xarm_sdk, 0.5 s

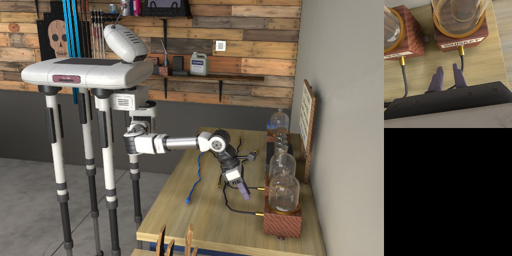R 779 -434 89, 47 1 -88, 5 -100 1, 24. Base. Camera 822 -1597 728, -20 93 -32, 98 21 1
arm.set_servo_cartesian([779.4, -433.7, 89.0, 179.3, -27.7, 3.3])
arm.set_gripper_position(186)
base.move(0.0, 0.0, 0.0)

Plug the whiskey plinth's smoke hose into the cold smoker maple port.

arm.set_servo_cartesian([768.3, -300.6, 94.3, 177.3, -26.3, 21.0])
